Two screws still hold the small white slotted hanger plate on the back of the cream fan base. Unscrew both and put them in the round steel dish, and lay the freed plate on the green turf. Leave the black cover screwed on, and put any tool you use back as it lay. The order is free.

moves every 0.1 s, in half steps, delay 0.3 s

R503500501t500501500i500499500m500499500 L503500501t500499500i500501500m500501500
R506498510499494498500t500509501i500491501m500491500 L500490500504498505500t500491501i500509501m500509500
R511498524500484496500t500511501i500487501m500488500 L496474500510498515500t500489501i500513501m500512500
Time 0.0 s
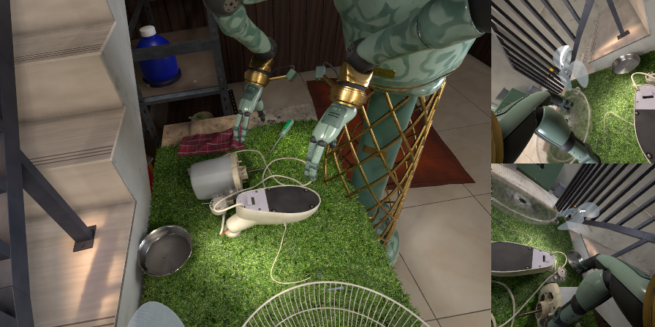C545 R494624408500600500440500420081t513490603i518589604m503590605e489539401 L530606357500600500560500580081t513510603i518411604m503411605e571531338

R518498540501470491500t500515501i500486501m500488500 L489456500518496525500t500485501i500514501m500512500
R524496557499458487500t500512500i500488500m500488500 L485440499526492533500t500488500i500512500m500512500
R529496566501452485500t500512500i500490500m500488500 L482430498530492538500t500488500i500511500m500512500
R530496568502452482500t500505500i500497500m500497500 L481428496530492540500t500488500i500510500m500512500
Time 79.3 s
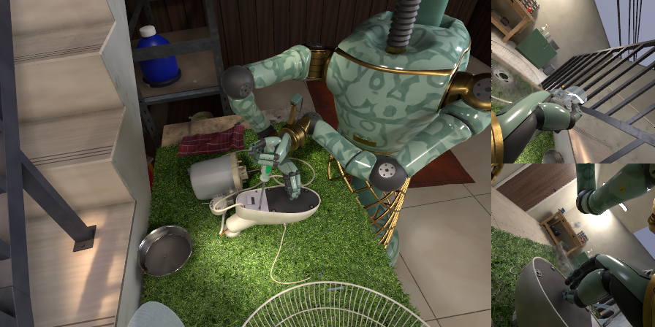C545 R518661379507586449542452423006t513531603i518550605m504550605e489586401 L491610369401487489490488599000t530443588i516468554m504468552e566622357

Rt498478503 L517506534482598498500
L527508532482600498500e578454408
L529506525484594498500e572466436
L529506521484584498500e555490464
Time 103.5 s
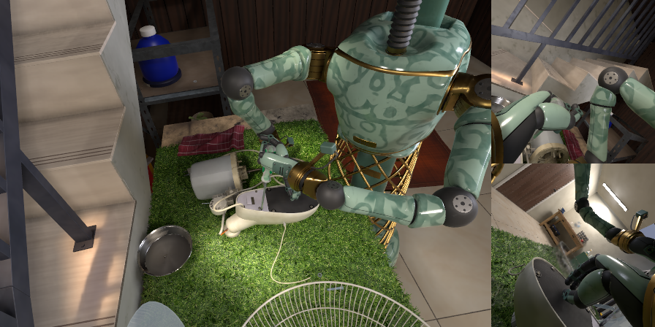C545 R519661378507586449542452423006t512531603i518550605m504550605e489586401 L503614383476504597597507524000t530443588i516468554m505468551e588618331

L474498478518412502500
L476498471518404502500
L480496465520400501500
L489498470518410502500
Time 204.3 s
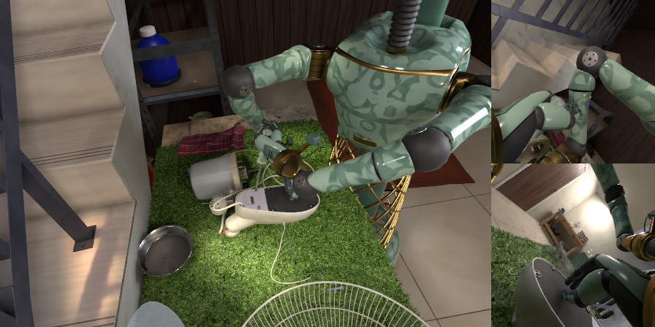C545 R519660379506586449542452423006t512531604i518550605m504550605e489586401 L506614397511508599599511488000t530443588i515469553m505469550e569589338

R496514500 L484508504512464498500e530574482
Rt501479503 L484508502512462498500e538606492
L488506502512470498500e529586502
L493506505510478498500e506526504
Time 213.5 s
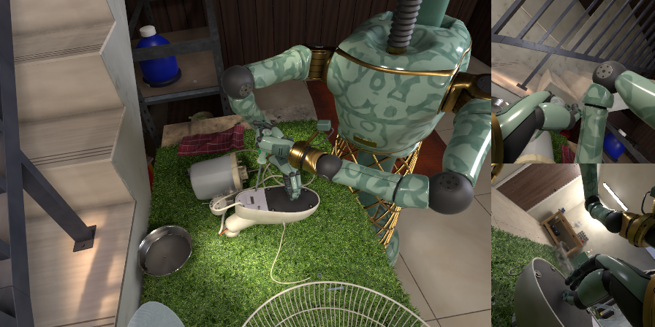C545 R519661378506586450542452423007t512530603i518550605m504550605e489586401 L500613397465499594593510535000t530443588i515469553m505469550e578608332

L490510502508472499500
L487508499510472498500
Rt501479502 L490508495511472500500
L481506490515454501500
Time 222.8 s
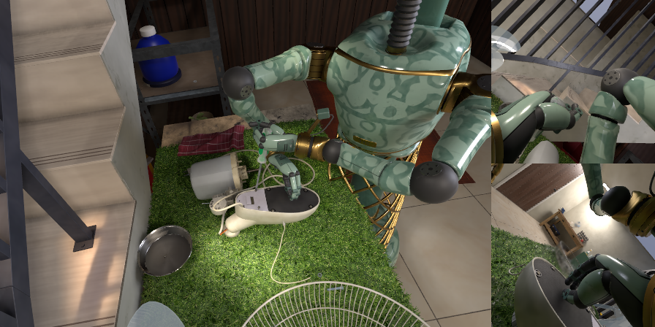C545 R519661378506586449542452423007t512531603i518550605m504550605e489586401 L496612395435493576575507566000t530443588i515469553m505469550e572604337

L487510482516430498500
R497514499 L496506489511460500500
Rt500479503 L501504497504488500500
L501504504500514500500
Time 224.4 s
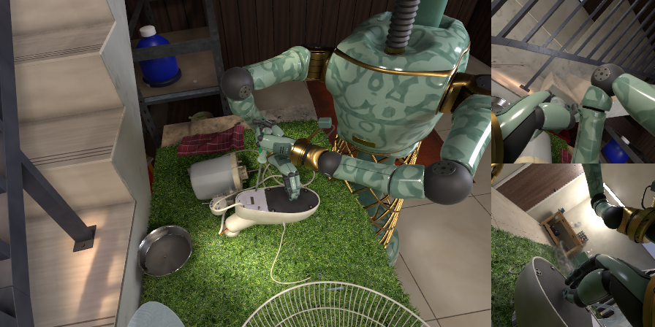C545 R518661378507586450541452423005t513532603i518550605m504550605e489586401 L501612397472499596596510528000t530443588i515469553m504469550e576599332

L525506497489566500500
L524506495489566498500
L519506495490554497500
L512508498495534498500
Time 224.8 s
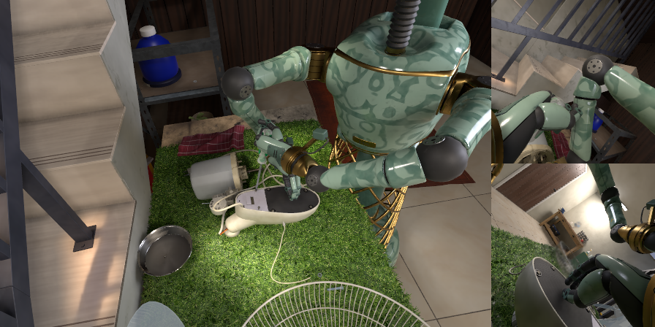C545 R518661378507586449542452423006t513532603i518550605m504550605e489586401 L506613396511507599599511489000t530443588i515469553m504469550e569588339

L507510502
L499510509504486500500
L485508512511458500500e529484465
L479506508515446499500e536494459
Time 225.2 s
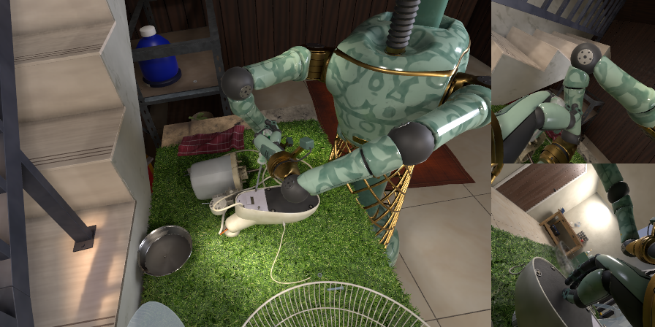C545 R518661379506586449542452423006t513532603i518550605m504550605e489586401 L510614395536513592593508463000t530443588i515469553m505469551e563589346

L481506505514450497500
L481506505514452497500
L480506503514452497500
Rt501478503 L481506501514454497500e530574478
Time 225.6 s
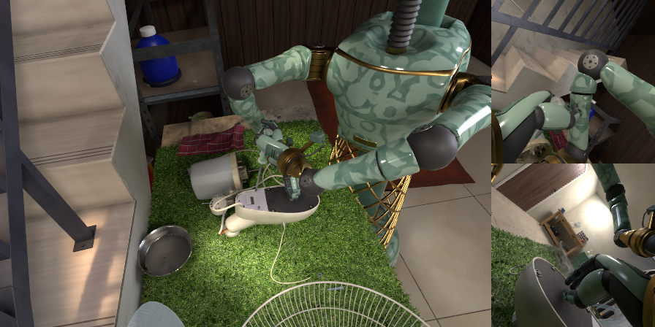C545 R519661379506586449542452423006t512531603i518550605m504550605e489586401 L506614397502507600599512497000t530443588i515469553m505469550e570588337

L487504501515458499500e511550496
L487504501515458499500
Rt501479503 L481506501512456498500
Rt501479504 L482506498512456498500
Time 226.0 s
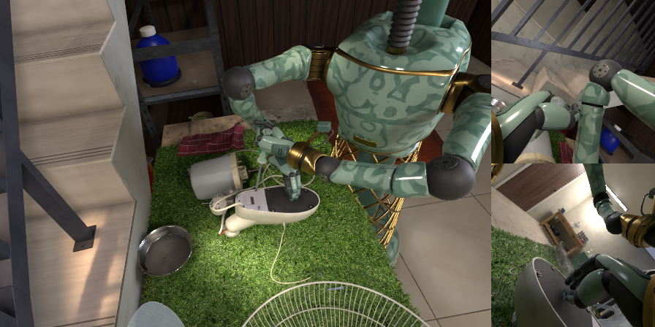C545 R519661378506586449542452423006t512531603i518550605m504550605e489586401 L501612397468499595594511532000t530443588i515469553m505469550e576599332

L483508496512454498500
L477506490517432500500e459540550
Rt501479503 L471504481522406500500e450574581
L479508478521408498500e453572595
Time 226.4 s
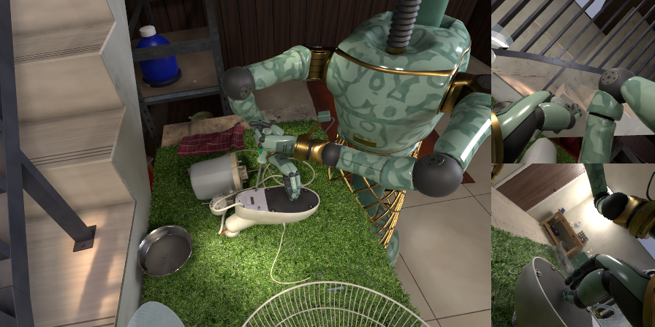C545 R518661379506586449542452423006t513532603i518550605m504550605e489586401 L496612395439493579578508562000t530443588i515469552m505469550e571599336

L486510480518426497500e468556589
Rt501478503 L492506484514454497500e484536558
L499504492508482499500
L504504500503510501500
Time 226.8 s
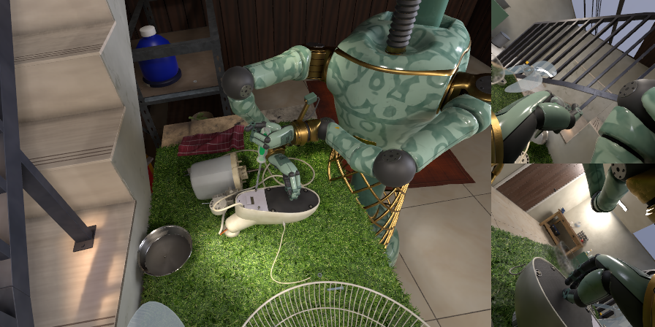C545 R518661379506586449542452423006t513532603i518550605m504550605e489586401 L491610389405486527527498596000t530443588i515469552m505469550e562611354

Rt500477503 L508504510498532501500
L512506515494550500500
L517506521489566500500
L517506523487574499500
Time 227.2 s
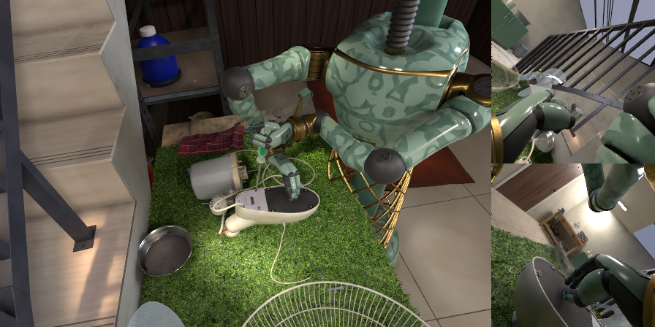C545 R518661379507586449541451423005t513532603i518550605m504550605e489586401 L491610389406487530531498595000t530443588i515469553m504469550e563612352

L524506519487576501500e539444440
L527506513489570500500e538458453
L521504511490562497500e535488467
L523504509491556499500e532516477
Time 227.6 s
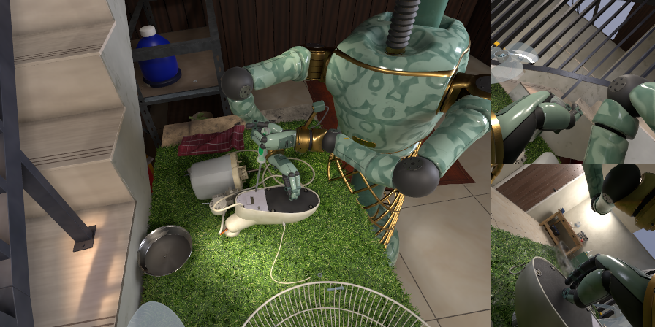C545 R518661378507586449541452423005t513532603i518550605m504550605e489586401 L496611395434491575574507567000t530443588i515469553m504469550e571602337

L519506504491548499500e522512485
L515506499491540499500
L513504499493538498500
L514504503493544498500
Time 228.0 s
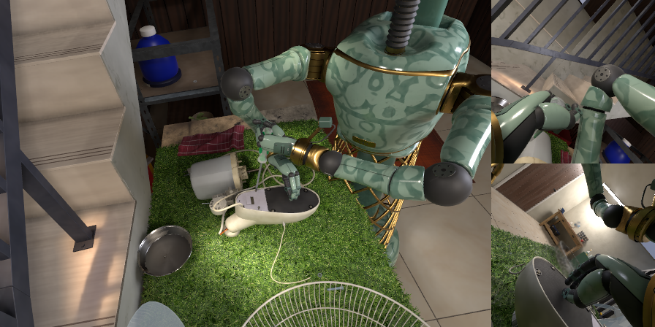C545 R518661378507586449541452423006t513532603i518550605m504550605e489586401 L501612397471498596595510529000t530443588i515469553m504469550e577601332

R498512501 L520506503489558500500
L523506498489566498500
Rt500478504 L524508495489560498500
L520506497491544499500
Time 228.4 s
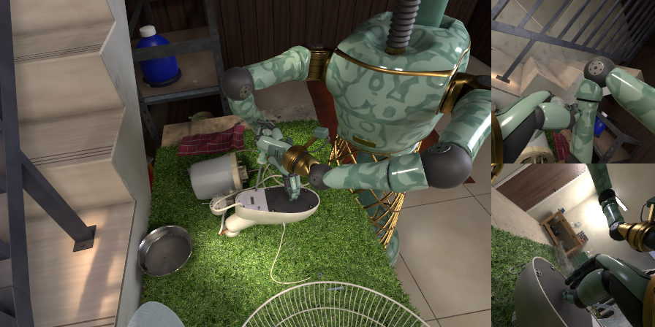C545 R518661378507586449541452423006t513532603i518550605m504550605e489586401 L505613396505506600599511495000t530443588i515469553m504469550e570589337

L510504498497522499500
Rt499478503
hold
Rt499477503
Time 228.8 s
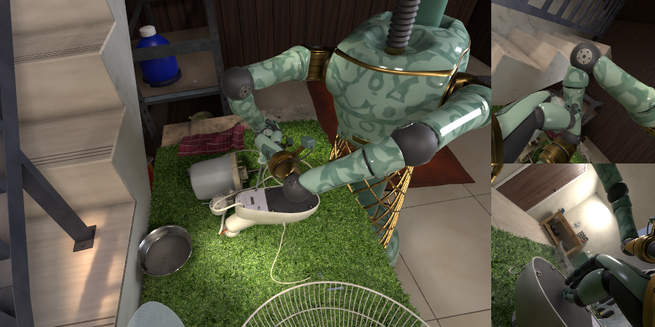C545 R518661379507586449541452423005t513532604i518550605m504550605e489586401 L510614395536513592592508463000t530443588i515469553m504469551e563589345

hold
Rt499476503 L501506502
L496510506504492499500
Rt498475502 L489508511508470499500
L481506512512452498500
L481506505514452497500
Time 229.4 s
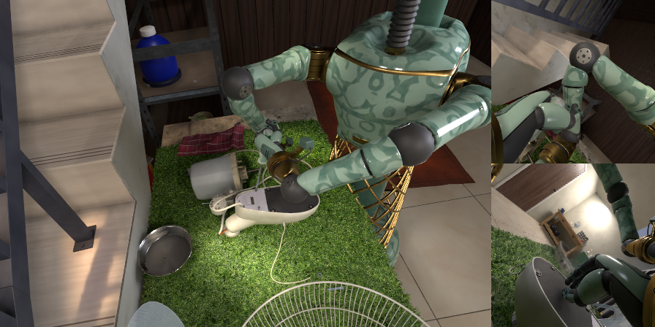C545 R518661379507586449541452423005t513532604i518550605m504550605e489586401 L510614395536513593593509463000t530443588i515469553m505469551e564589345

Rt499476503 L484506504512460498500
Rt500477503 L484506502512462498500
L484506502512464498500e527552477
Rt500478503 L485506501512464498500
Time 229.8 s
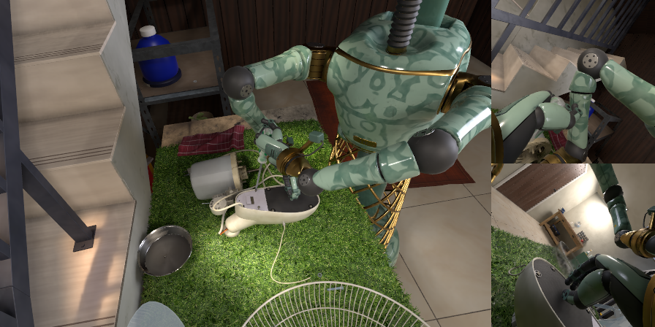C545 R519661378506586449542452423007t512530603i518550605m504550605e489586401 L506614397505507600599511494000t530443588i515469553m505469550e571590336

L481506501511464496500e536606493
Rt500479503 L485506501509470496500e529590502
L493506503510476498500e508538505
L493508505508478499500
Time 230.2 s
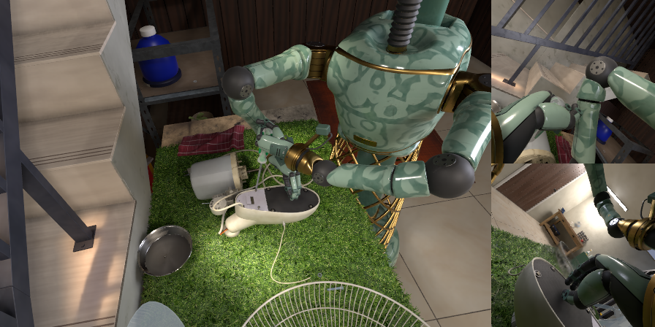C545 R519661378506586449542452423007t512530603i518550605m504550605e489586401 L502613397477502597597511522000t530443588i515469553m505469550e578605332

Rt501480503 L492508501508476499500
L490506497510476498500
Rt501481504 L491508499510478498500
L492508501508478499500
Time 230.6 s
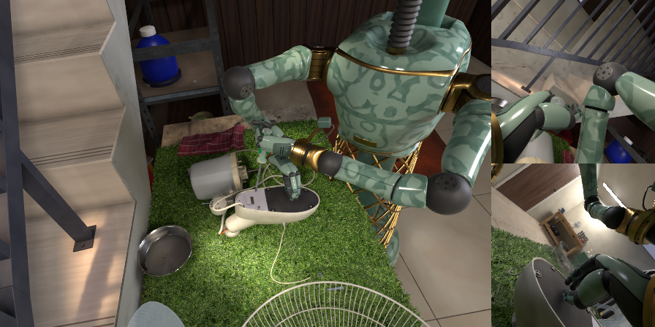C545 R519661378506586449542452423007t512530603i518550605m504550605e489586401 L499612397459498591591510541000t530443588i515469552m505469550e577605333

Rt501481504 L490508502508476499500
L489508498510476498500
L482506492515460499500
Rt501479503 L475504484520426501500e457556568
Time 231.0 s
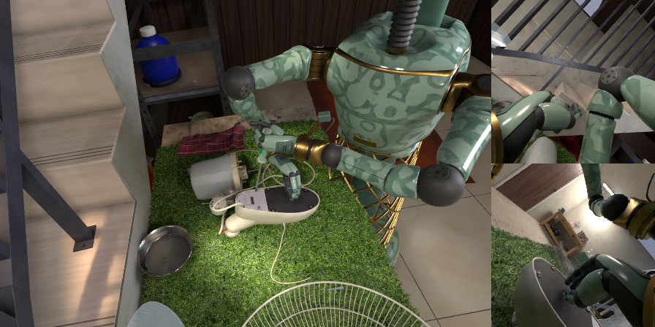C545 R519661379506586449542452423006t512532604i518550605m504550605e489586401 L497612396444496582582509557000t530443588i515469552m505469550e573604335

L474506478522408500500e451570596
L483508477521418498500
Rt501478502 L493508481517444500500
L498504488511472500500
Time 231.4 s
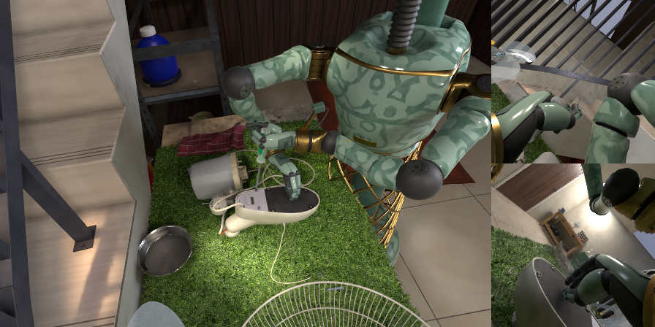C545 R518661379506586450542452423006t512532604i518550605m504550605e489586401 L492611392415489551551503586000t530443588i515469552m505469550e565612348

Rt501477503 L501502497504500500500
L504504509498524501500
R500512500t500476503 L509506518494544500500
Rt499476503 L514506520491562499500
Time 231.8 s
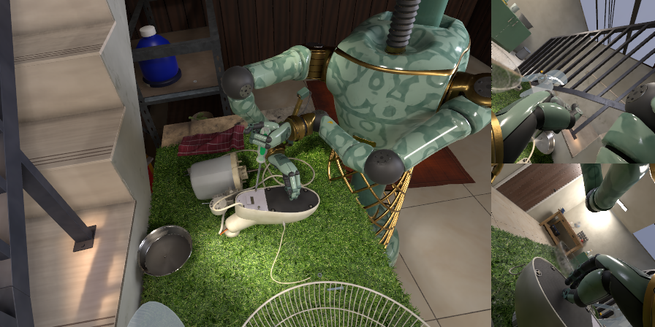C545 R518661379507586449542452423005t513532603i518550605m504550605e489586401 L490610388403486519520496598000t530443588i515469552m504469550e562615356

Rt499475503 L521506520489572500500e535442423
L524506519489576500500e534422431
L524506517489574498500
L523506515489566498500
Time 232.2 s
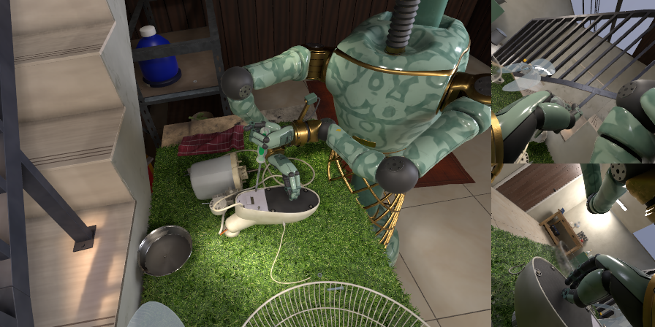C545 R518661378507586449541451423006t513532603i518550605m504550605e489586401 L492610392416488553553503584000t530443588i515469553m504469550e568607342

L523504509491558499500
L519504505491550499500e529518480
L518506502491542499500e508490493
L513506499493538498500e487452505
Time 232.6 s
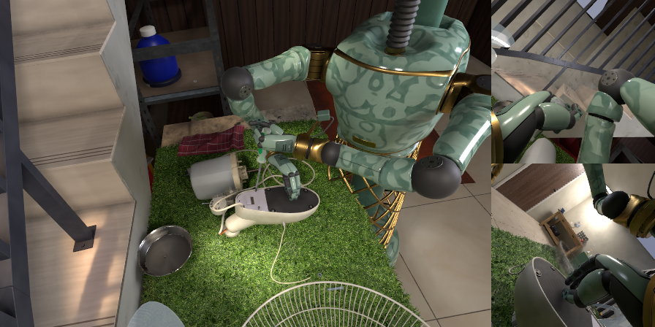C545 R518661378507586449541452423006t513531603i518550605m504550605e489586401 L498612397455495589589509546000t530443588i515469553m504469550e575600333

Rt499476503 L514506503493540498500e469436520
L519504504491552499500
L525506499489568500500
L526506496489564498500
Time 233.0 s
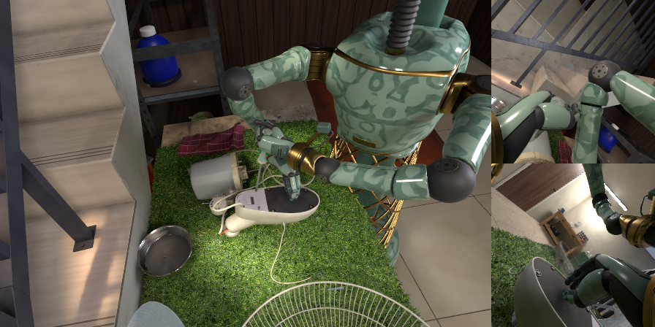C545 R518661378506586449541452423006t513531603i518550605m504550605e489586401 L503613397484502599598510515000t530443588i515469553m504469550e573593334

L519506495490550497500
L510508498495530498500
L503510503
L495508504506482500500
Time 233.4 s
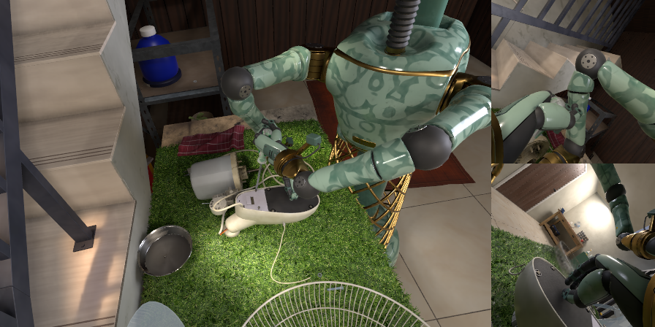C545 R518661378507586449541452423006t513531603i518550605m504550605e489586401 L509614396528511595595509471000t530443588i515469553m504469550e564588344

L481506507513454499500e529488463
L481504505515448499500
L483506506512452498500
L482506505512454498500
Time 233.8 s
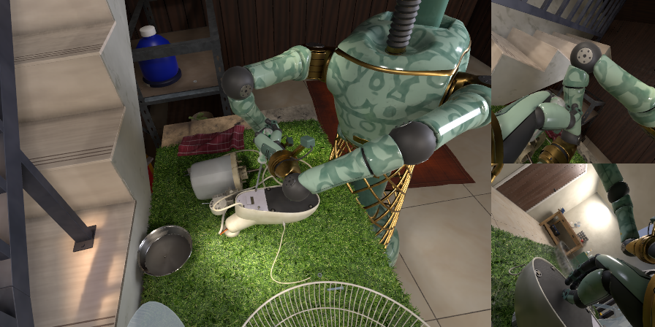C545 R519661379506586449542452423006t512531603i518550605m504550605e489586401 L509614396526511596596510473000t530443588i515469553m505469550e566587342

L482506503512454498500
Rt500477503 L482506503512456498500e532576477
L482504498514458497500e520556490
L485504499514460497500e500526504
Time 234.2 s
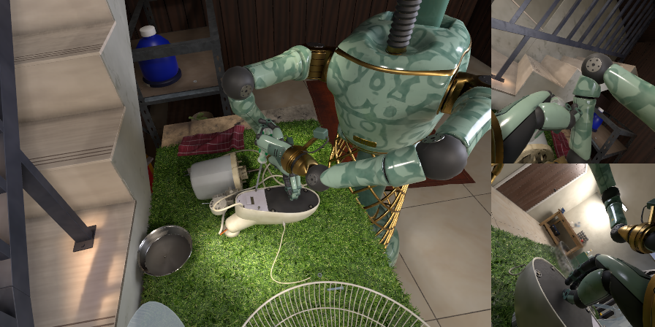C545 R519661378506586449542452423006t512531603i518550605m504550605e489586401 L504613397489504599599512510000t530443588i515469552m505469550e574594333

L485506499512460498500e487506511
L485508501510458498500e477504519
L487508499510458498500e478514521
L480506493515448499500
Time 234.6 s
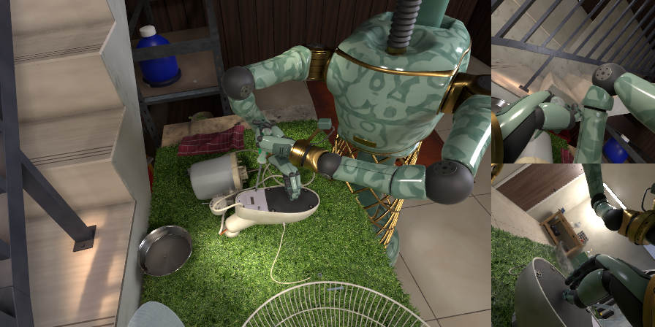C545 R519661378506586450542452423006t512531603i518550605m504550605e489586401 L499612396459497591591510541000t530443588i515469552m505469550e574600333

L472504483522420500500
L471506475523404498500e449570590
Rt501478503 L481508477520416497500e461568594
L492508484515442499500e477548575
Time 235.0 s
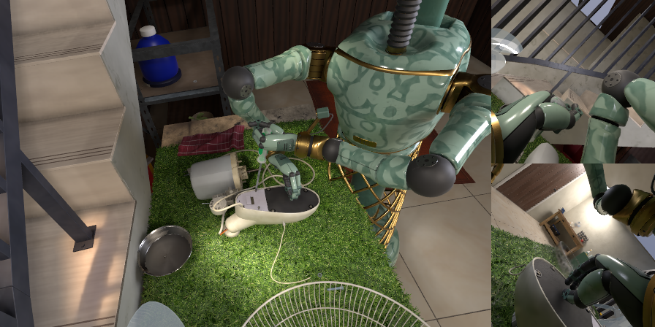C545 R519661378506586449542452423006t512531603i518550605m504550605e489586401 L494611394427490568568506573000t530443588i515469552m505469550e567604342

L499504492509470501500e492526540
L501502497504498500500
L504504505500522500500
L507504512496542500500
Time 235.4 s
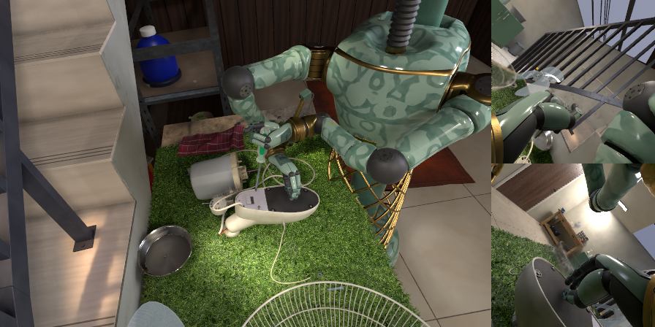C545 R518661379506586449542452423006t512531603i518550605m504550605e489586401 L490610388403486520521497598000t530443588i515469552m505469550e561613357

L512506521491560499500
L519506521489572500500
L521506522487576499500e541440429
L525506520487574499500e541450444
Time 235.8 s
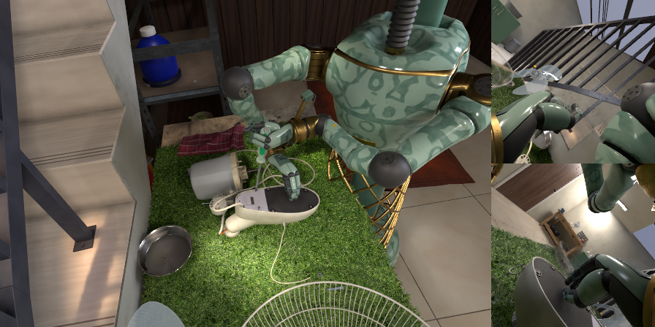C545 R518661378507586449541451423006t513532603i518550605m504550605e489586401 L491610390409487540540500591000t530443588i515469553m504469550e565610346

L527506513489566500500e538478460
Rt500478503 L525504510491560499500e536508471
L522504507491552499500e530526482
L516506502491540499500e515506490
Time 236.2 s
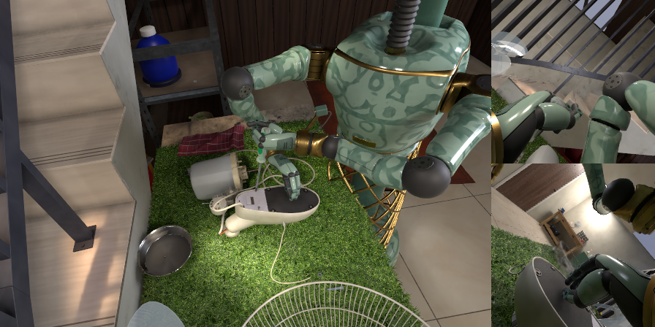C545 R518661378507586449541452423006t513532603i518550605m504550605e489586401 L497611396444493582582508557000t530443588i515469553m504469550e574600334

L513506499493534498500e490470502
Rt500479504 L511504500495534498500e476440511
L515504505493540498500
Rt500480504 L522506500492556501500
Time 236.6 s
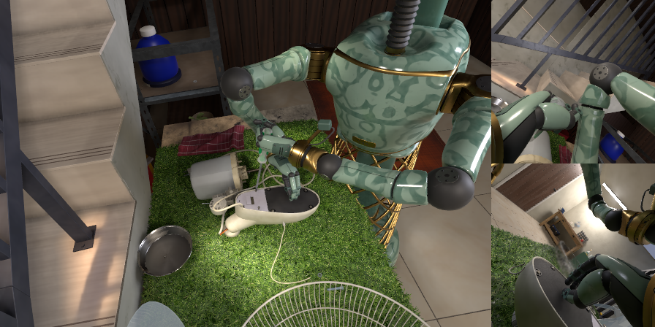C545 R518661378506586449542452423006t513531603i518550605m504550605e489586401 L502612397475500597596510524000t530443588i515469553m504469550e577600332

L526506494489566500500
L526506494489560498500
Rt500478503 L516504496492544497500
L508502499497524497500
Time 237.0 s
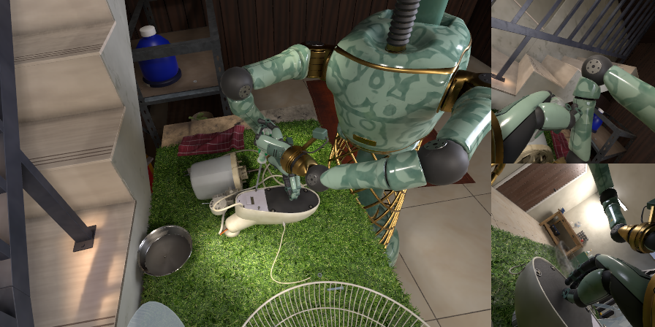C545 R518661379506586449541452423005t513532603i518550605m504550605e489586401 L506613396510507599599511489000t530443588i515469553m505469550e568588339

Rt499477503
Rt499476503
hold
Rt499476503 L501502502
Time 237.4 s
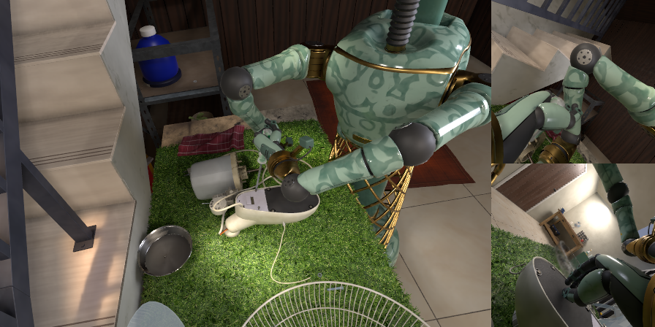C545 R518661379507586449541452423005t513533603i518550605m504550605e489586401 L510614395536513592593507463000t530443588i515469553m504469551e563589345

Rt499475503 L501506502
L501510502504494500500
L492508507509470501500
L483506511513450499500
